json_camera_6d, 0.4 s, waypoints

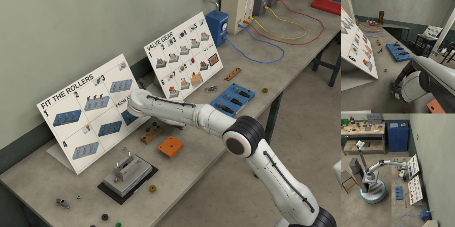R 13 22 1591, -3 37 93, 99 -13 9, 4, tips 21 47 176, 23 81 178, 9 62 100, -14 57 89, -29 56 80. Base. Camera 1099, 0 -75 -67
{"arm": {"position": [0.013, 0.022, 1.591], "rotation": [-0.155, -0.918, 0.366, 0.987, -0.133, 0.086], "gripper": 0.004, "thumb": [0.021, 0.047, 0.176], "index": [0.023, 0.081, 0.178], "middle": [0.009, 0.062, 0.100], "ring": [-0.014, 0.057, 0.089], "little": [-0.029, 0.056, 0.080]}, "base": [0.000, 0.000, 0.000]}

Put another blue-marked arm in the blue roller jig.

{"arm": {"position": [0.013, 0.016, 1.586], "rotation": [-0.147, -0.919, 0.367, 0.989, -0.126, 0.080], "gripper": 0.000, "thumb": [0.022, 0.054, 0.174], "index": [0.024, 0.075, 0.176], "middle": [0.009, 0.062, 0.094], "ring": [-0.014, 0.058, 0.084], "little": [-0.030, 0.057, 0.076]}, "base": [0.000, 0.001, 0.000]}
